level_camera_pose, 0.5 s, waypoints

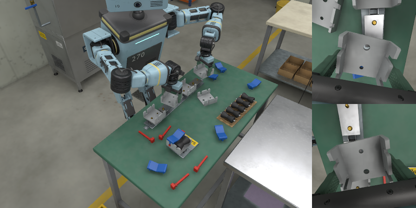R 64 1027 1117, 0 100 0, 85 0 -52, 91. L 285 1029 1376, 1 100 0, -55 1 84, 91. Base. Camera 1150, -2 69 72, 100 3 0
R516757529500600500585500448091 L571757594501600500445501584091 B500500500

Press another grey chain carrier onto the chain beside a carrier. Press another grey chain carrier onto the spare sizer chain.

R508761532500600500576500435080 L559761591500600499425500566080
